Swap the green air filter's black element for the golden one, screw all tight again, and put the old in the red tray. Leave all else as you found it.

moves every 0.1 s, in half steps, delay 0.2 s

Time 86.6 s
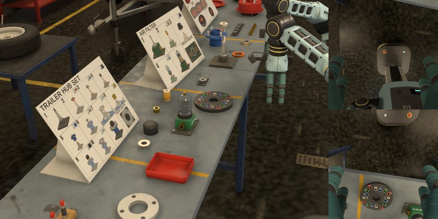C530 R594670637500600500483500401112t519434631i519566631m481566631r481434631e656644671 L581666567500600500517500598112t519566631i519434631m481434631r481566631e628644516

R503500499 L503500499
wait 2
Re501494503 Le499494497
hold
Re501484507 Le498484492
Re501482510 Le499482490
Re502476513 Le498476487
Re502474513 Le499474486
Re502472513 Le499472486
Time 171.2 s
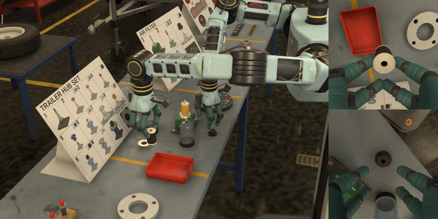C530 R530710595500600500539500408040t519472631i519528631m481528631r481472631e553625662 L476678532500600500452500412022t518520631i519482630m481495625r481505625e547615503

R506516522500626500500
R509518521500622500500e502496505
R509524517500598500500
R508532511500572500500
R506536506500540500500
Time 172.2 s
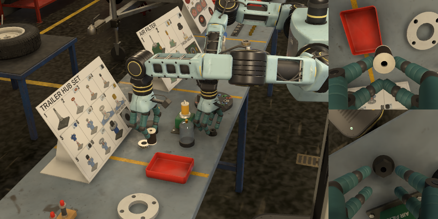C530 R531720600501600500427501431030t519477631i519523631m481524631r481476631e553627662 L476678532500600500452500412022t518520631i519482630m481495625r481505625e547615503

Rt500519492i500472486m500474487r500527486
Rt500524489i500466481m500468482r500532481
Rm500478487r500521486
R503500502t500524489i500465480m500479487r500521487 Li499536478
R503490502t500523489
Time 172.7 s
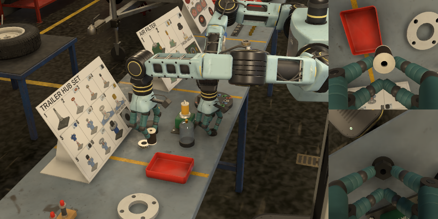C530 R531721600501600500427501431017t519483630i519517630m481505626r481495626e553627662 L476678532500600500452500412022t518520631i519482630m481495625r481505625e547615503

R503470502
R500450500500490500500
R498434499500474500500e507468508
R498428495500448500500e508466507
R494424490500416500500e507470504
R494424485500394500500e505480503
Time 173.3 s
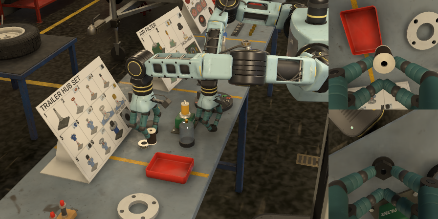C530 R531715600500600500431500428017t519484630i519517630m481505626r481495626e553624664 L476678532500600500452500412022t518520631i519482630m481495625r481505625e547615503

R495426484500380500500e503486502
R495430484500376500500e503488499 Lt501474489i499536479
R493434487500374500500e501492498
R491442491500374500500e501496498
R490448494500374500500
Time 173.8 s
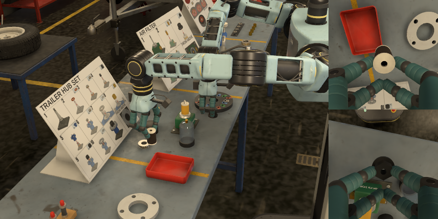C530 R529700597500600500494500400017t519484630i519517630m481505626r481495626e555619665 L476678532500600500452500412022t518520631i519482630m481495625r481505625e547615503

R487458499500374500500
R481464505500374500500e500506504
R476472514500374500500e499508506
R472478521500374500500e500508509
R469486526500374500500e499514513
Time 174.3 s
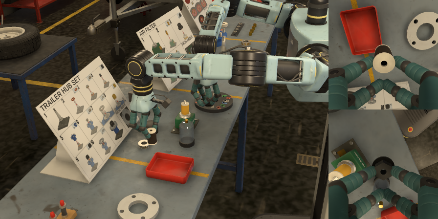C530 R526690596500600500574500432017t519484630i519517630m481505626r481495626e555619665 L476678532500600500452500412022t519520631i519481630m481495625r481505625e547615503

R465492533499374502500e498520515
R461496538499374502500e500518516
R458498543499374502500e500518516
R460500542501384503500
R467500539501402503500
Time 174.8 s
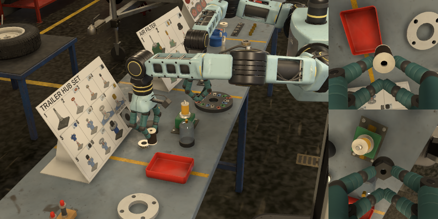C530 R519687601500600500599500514017t519484630i519517630m481505626r481495626e555621668 L476678532500600500452500412022t519520631i519481630m481495625r481505625e547615503

R476500530502430501500
R488498518500460500500
hold
R501498503
Ri500464479r500521486
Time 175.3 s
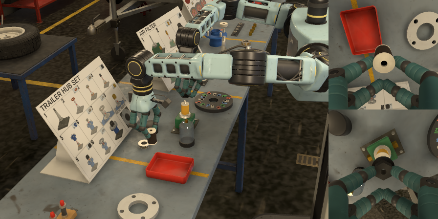C530 R512687607500600500571500570017t519484630i519517630m481505626r481495626e555624671 L476678532500600500452500412022t519520631i519481630m481495625r481505625e547615503

hold
R503500502
R503506502
R502512501
R502518501
R503520499
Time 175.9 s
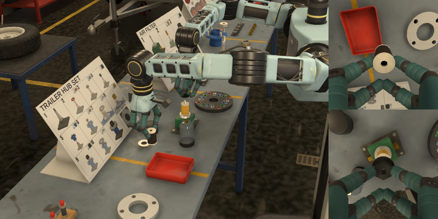C530 R512687608500600500570500572017t519484630i519517630m481505626r481495626e555624671 L476678532500600500452500412022t519520631i519481630m481495625r481505625e547615503

R503522499
R503524502
R503524502
R503522502
hold
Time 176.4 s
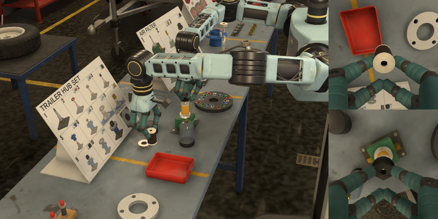C530 R512691607500600500570500572017t519484630i519517630m481505626r481495626e555626671 L476678532500600500452500412022t519520631i519481630m481495625r481505625e547615503

R502508501
hold
hold
Lt499474488i501536479
Li501536479
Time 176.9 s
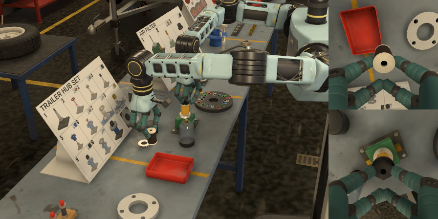C530 R512694607500600500570500572017t519484630i519517630m481505626r481495626e554628671 L476678532500600500452500412022t519520631i519481630m481495625r481505625e547615503

R500502500499514502500e498496495 Li501536479
R497502496499540502500 Li502536479
R491502495499576502500 Li502536479
R485502494499612502500e495498481 Li502536479
R480502495499636502500e496494479 Li502536479
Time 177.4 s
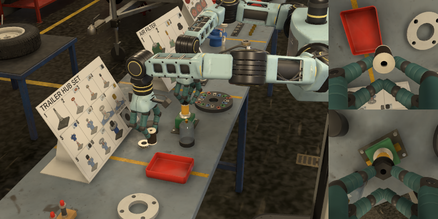C530 R512694607500600500575500566017t518484630i519517630m481505626r481495626e554627670 L476678532500600500452500412022t518520631i519481630m481495625r481505625e547615503

R478502499499650502500e496494479 Li502536479
R476502505499654502500e496494482 Li502536479
R476502510499656502500e498498487 Li502536479
R480502516499656502500e499494493 Li502536479
R482502520499656502500e501494498 Li502536479
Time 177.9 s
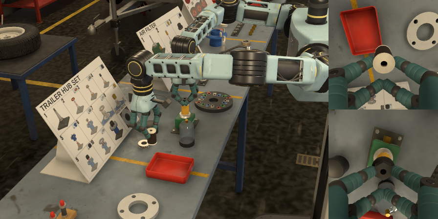C530 R508694606500600501599500483017t518484630i519517630m481505626r481495626e553626666 L476678532500600500452500412022t518520631i519481630m481495625r481505625e547615503

R487502523499656502500e503492504 Li502536479
R492502527499656502500e502492508 Li502536479
R498502529501656503500e505488512 Li502536479
R502502529502656501500e507488516 Li502536479
R509502528502656501500e507484516 Li502536479
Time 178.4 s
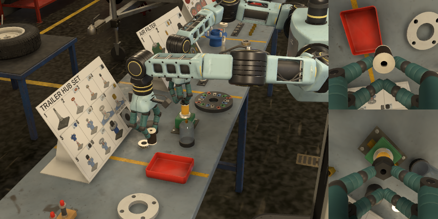C530 R504694609500600500531500405017t518484630i519517630m481505626r481495626e554624666 L476678532500600500452500412022t518520631i519481630m481495625r481505625e547615503

R515502527500656500500e507482516 Li502536479
R520502522500656500500e508478514 Li502536479
R524502518500658500500e508478511 Li502536479
R527502513501658498500e509478509 Li502536480
R527502508501656498500e507478504 Li502536480
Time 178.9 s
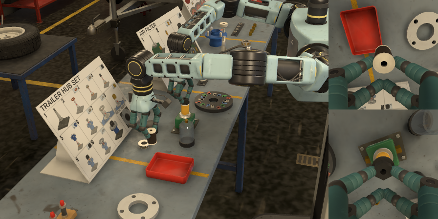C530 R505694614500600500430500428017t518484630i519517630m481505626r481495626e555620670 L476678532500600500452500412022t518520631i519481630m481495625r481505625e547615503

R529502502501656498500e507476499 Li502536479
R529502498501656498500e506476494 Li502536479
R525502491500656500500e505474487 Li502536479
R524502486500656500500e504474481 Li502536479
R520502481500656500500e501474473 Li502536479
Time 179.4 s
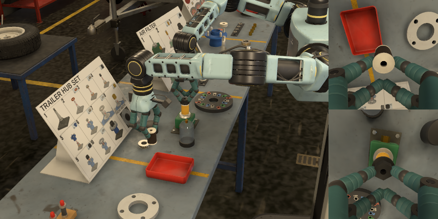C530 R510694615500600500404500529017t518484630i519517630m481505626r481495626e557615671 L476678532500600500452500412022t518519631i519481630m481495625r481505625e547615503

R514502478499656497500e500476468 Li502536479
R510502478498644499500e500480468 Li502536479
R506502481498622499500t500522490i500464478e500484468 Li502536479
R503500486500588500500t500512496i500480491m500489494r500511494 Li502536479
R502500492498552499500t500500499i500500501m500501500r500501500 Li502536479
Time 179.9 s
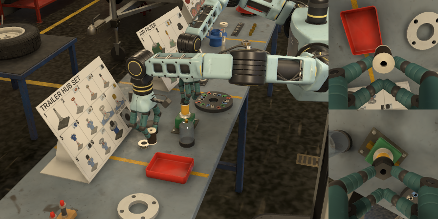C530 R513694612500600500480500598017t518484630i519517630m481505626r481495626e558609667 L476678532500600500452500412022t518519631i519481630m481495625r481505625e547615503

Rt500498500i500502500m500502500r500498500 Li502536479
R503498502498502499500t500496500i500504500m500504500r500496500 Li502536479
R503498506500478500500t500492501i500507500m500510502r500488502 Li502536479
R503498511500452500500t500492501i500508500m500513503r500485503 Li502536479
R503500515500420500500t500496500i500504500m500513503r500486503 Li502536479
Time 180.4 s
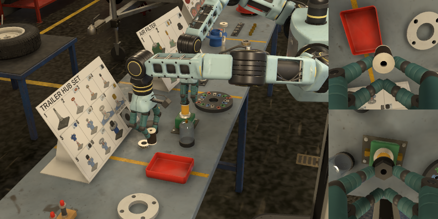C530 R513694610500600500519500598023t518481630i519520631m481508626r481493627e558607664 L476678532500600500452500412022t518519631i519481630m481495625r481505625e547615503

R501500519500392500500t500499500m500510502r500490502e496520523 Li502536479
R496500523500372500500m500506502r500494502e497524526 Li502536479
R494498524500364500500m500504501r500496501e496526523 Li502536479
R488498521500360500500m500502501e495528520 Li502536479
R486498517500358500500e494530515 Li502536479
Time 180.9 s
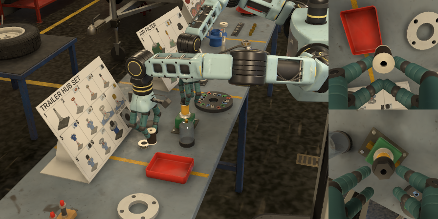C530 R513694612500600500464500593036t518474630i519526631m481524630r481476630e558610668 L476678532500600500452500412022t518519631i519481630m481495625r481505625e547615503

R483500514500356500500e492530510 Li502536479
R481500510500356500500e491532504 Li502536479
R478500506500358500500e491530500 Li502536479
R479500500500358500500e490530494 Li502536479
R480500495500358500500e490528490 Li502536479
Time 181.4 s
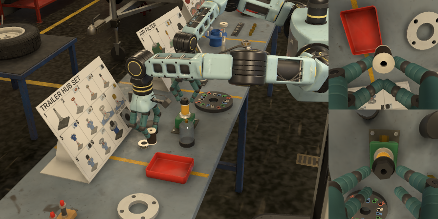C530 R510694616500600500402500520036t518474630i519526631m481526631r481474631e557616671 L476678532500600500452500412022t518519631i519481630m481495625r481505625e547615503

R483500490500356500500e490526485 Li502536479
R484500487500356500500e489526482 Li502536479
R486498483499356502500e489526482 Li502536479
R490498481500358500500e492522482 Li502536479
R496498479499358502500e492518482 Li502536479
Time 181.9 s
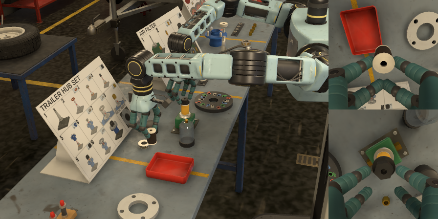C530 R505695614501600500431501428036t518474630i519526631m481526631r481474631e555621669 L476678532500600500452500412022t518519631i519481630m481495625r481505625e547615503

R501500478500358500500e493514480 Li502536479
R505500478500356500500e494516485 Li502536479
R509498480500366500500e495514488 Li502536479
R511500484500382500500e498512495 Li502536479
R511498488500410500500t500511500i500489500m500489500r500511500e498508495 Li502536479
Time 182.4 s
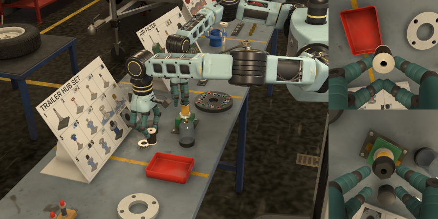C530 R504694610500600500524500403036t518474630i519526631m481526631r481474631e554624666 L476678532500600500452500412022t518519631i519481630m481495625r481505625e547615503

R508500493500444500500t500503500i500495499m500495499r500505499e498506495 Li502536479
R505498498500470500500t500510497i500483495m500482495r500517495 Li502536479
Rt500504500i500496500m500495500r500504500 Li502536479
Rt500502501i500502501 Li502536479
Rt500499501i500499501 Li502536479
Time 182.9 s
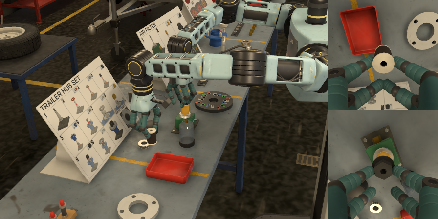C530 R505695607500600501575500433022t518481630i519519630m481517630r481482630e553626665 L476678532500600500452500412022t518519631i519481630m481495625r481505625e547615503

R503500502t500508497i500483494m500487495r500513495 Li502536479
Rt500517492i500469485m500473485r500526486 Li502536479
Rt500522489i500465479m500469480r500531481 Li502536479
Rt500520490i500467481m500479486r500521486 Li502536479
R500498504499516502500t500522490i500466481m500478486r500522487 Li502536479
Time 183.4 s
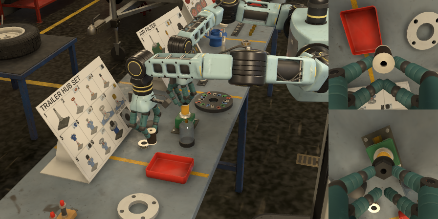C530 R505694607500600501576500435018t518483630i519518631m481505627r481494627e553626665 L476678532500600500452500412022t518519631i519481630m481495625r481505625e547615503

R498498508499542502500 Li502536479
R495498513500576500500 Li502536479
R494498519500608500500e503494504 Li502536479
R496500523500630500500e503488504 Li502536479
R500498525500640500500t501520491i500467482m500479487r500521487e503486506 Li502536479
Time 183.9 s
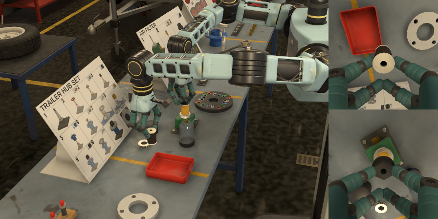C530 R505694608500600500562500422018t518484630i519517631m481505627r481494627e553626666 L476678532500600500452500412022t518519631i519481630m481495625r481505625e547615503

R503498527500644500500i500468483m500480488r500520488e504486509 Li502536479
R509500525500646500500e507486513 Li502536479
R514498524500646500500t500519492e507484516 Li502536479
R518498521500646500500e507484516 Li502536479
R522500517500646500500e508482514 Li502536479
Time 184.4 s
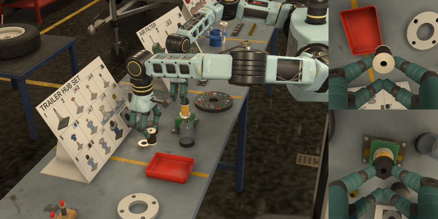C530 R504695612500600500472500404018t519484630i519518631m481505627r481494627e554623668 L476678532500600500452500412022t518519631i519481630m481495625r481505625e547615503

R524500514500646500500i500469484m500481488r500519489e508480511 Li502536479
R527500508500648500500e508478507 Li502536479
R528500504500648500500e507478504 Li502536479
R528498499500648500500e505478498 Li502536479
R526500494500646500500e506476494 Li502536479
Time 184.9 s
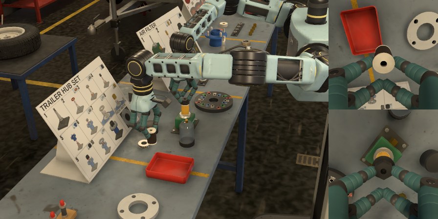C530 R508695616500600500403500475018t518484630i519518631m481505627r481494627e556618671 L476678532500600500452500412022t518519631i519481630m481495625r481505625e547615503

R522500489500646500500e503476486 Li502536479
R519500486500646500500t500518492i500470484m500482489r500518489e502478480 Li502536479
R517500482500646500500e501476473 Li502536479
R512500479500648500500e501476469 Li502536479
R509500480500636500500e500480468 Li502536479
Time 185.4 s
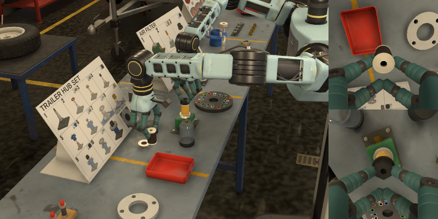C530 R512695614500600500429500570018t518484630i519518631m481505627r481494627e558613670 L476678532500600500452500412022t518519631i519481630m481495625r481505625e547615503

R505498482500614500500e499484472 Li502536479
R502498488500584500500t500509497i500484494m500490495r500510495e498492478 Li502536479
R501498494500552500500t499500500i500499500m500501500r500501500e499494486 Li502536479
R501498498500522500500t500498500i500502500m500502500r500498500 Li502536479
R503500502499502502500t500496500i500504500m500504500r500496500 Li502536479
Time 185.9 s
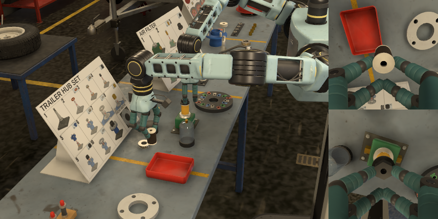C530 R514695610500600500510500600018t518484630i519518631m481505627r481494627e558608665 L476678532500600500452500412022t518519631i519481630m481495625r481505625e547615503

R503500506500478500500t501492500i500508499m500513501r500487501 Li502536479
R503500511500450500500t501491501i500508500m500515503r500485503 Li502536479
R503498515500418500500t500496501i500504500m500514503r500487503 Li502536479
R500498521500388500500m500509502r500491502e499522527 Li502536479
R496500523498368499500e499524527 Li502536479
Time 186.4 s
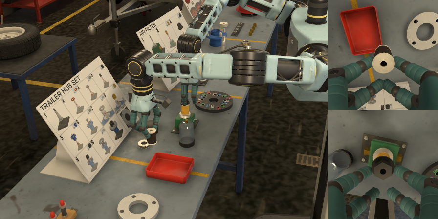C530 R514695610500600500509500600034t519475630i519525631m481516629r481484629e558608665 L476678532500600500452500412022t518519631i519481630m481495625r481505625e547615503

R492500523498356499500m500503500e498526524 Li502536479
R486500522500352500500m500502500r500498500e495530520 Li502536479
R483500518500350500500e494532515 Li502536479
R481498514500350500500e492532510 Li502536479
R479498509500348500500e490532501 Li502536479
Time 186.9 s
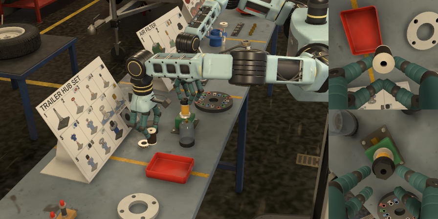C530 R512695614500600500428500570036t518474631i519526631m481525631r481475631e558613670 L476678532500600500452500412022t518519631i519481630m481495625r481505625e547615503

R477498503500348500500e490530497 Li502536479
R479500497500348500500e490528490 Li502536479
R482500492500350500500e489530487 Li502536479
R482500488500350500500e489528482 Li502536479
R485500485499350502500e489524482 Li502536479
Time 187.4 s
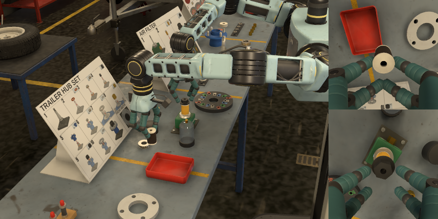C530 R507695616501600500404501471036t518474631i519526631m481526631r481474631e556619671 L476678532500600500452500412022t518519631i519481630m481495625r481505625e547615503

R490500481500350500500e489522478 Li502536479
R494498478500348500500e491520479 Li502536479
R499498477500348500500e492522482 Li502536479
R504498477500348500500e494518485 Li502536479
R510500478499350502500e493514487 Li502536479
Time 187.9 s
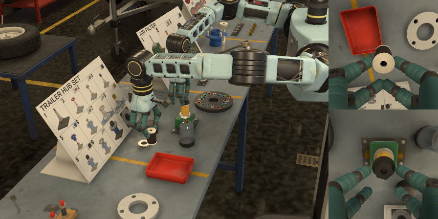C530 R504695612500600501478501402036t518474631i519526631m481526631r481474631e554623668 L476678532500600500452500412022t518519631i519481630m481495625r481505625e547615503

R514500478500350500500e498512492 Li502536479
R519500483500350500500e499510497 Li502536479
R523498488500350500500e499510502 Li502536479
R525498491500350500500e501510507 Li502536479
R525498496500360500500e501508510 Li502536479
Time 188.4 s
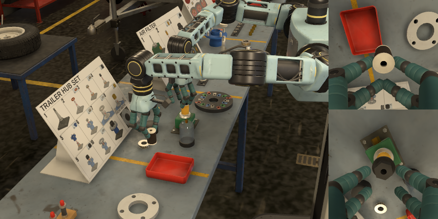C530 R505695607500600501575500434036t518474631i519526631m481526631r481474631e553626666 L476678532500600500452500412022t518519631i519481630m481495625r481505625e547615503

R523500499498378499500e501506510 Li502536479
R518500501498408499500t500511500i500489500m500489500r500511500 Li502536480
R512500502500442500500 Li502536480
R508498502500470500500t500503499i500496499m500496499r500504499 Li502536479
Rt500510496i500485495m500485495r500515495 Li502536479
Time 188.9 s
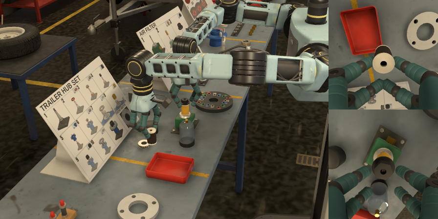C530 R510695606500600500598500520031t518477631i519524631m481524631r481476631e554627668 L476678532500600500452500412022t518519631i519481630m481495625r481505625e547615503

Rt500519491i500472486m500474487r500526487 Li502536479
Rt500524488i500465480m500468481r500532481 Li502536479
Rm500478486r500521486 Li502536479
Rt500524489i500464480m500479487r500521487 Li502536479
Li502536479
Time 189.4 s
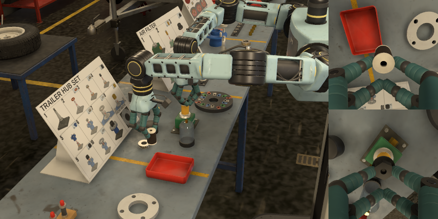C530 R510695606500600500594500533018t518484630i519518630m481505626r481495626e554627668 L476678532500600500452500412022t518519631i519481630m481495625r481505625e547615503

Li502536479
Li502536479
Li502536480
R503496502t501523489i500466481m500480488r500520488 Li502536480
Li502536479
Rt500522490i500467482m500481489r500518489 Li502536479
Ri500468482m500482489 Li502536479
Rt500521491i500468483 Li502536480
R503496502500504500500i500469484m500483490r500517490 Li502536480
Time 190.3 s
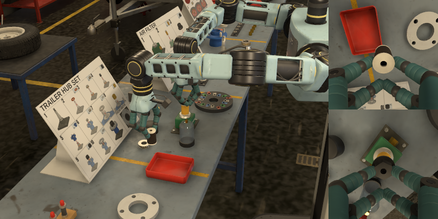C530 R510695606500600500594500533018t519484630i519517630m481505626r481495626e554627668 L476678532500600500452500412022t518519631i519481630m481495625r481505625e547615503

R499496502500528500500 Li502536479
R493498501500558500500 Li502536479
R487498502502596501500t500520492i500470485m500484491r500516491e497496485 Li502536479
R482498504502624501500e496494479 Li502536480
R481498510502642501500t500519492i500471485r500515491e499490486 Li502536480
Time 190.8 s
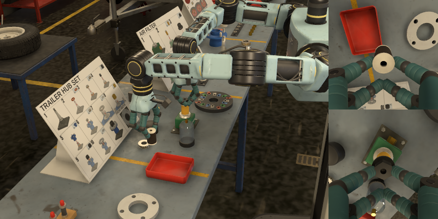C530 R509695606500600500599500515018t519483630i519517631m481505626r481495626e554627668 L476678532500600500452500412022t518519631i519481630m481495625r481505625e547615502

R481498514500650500500i500472486m500485492r500515492e499496490 Li502536480
R485498519500654500500t500518492m500486492r500514492e500494496 Li502536479
R487498523500654500500i500473486e501492498 Li502536479
R493498526500654500500e503490504 Li502536479
R498498529500654500500t500518493i500473487m500487493r500513493e502492508 Li502536480
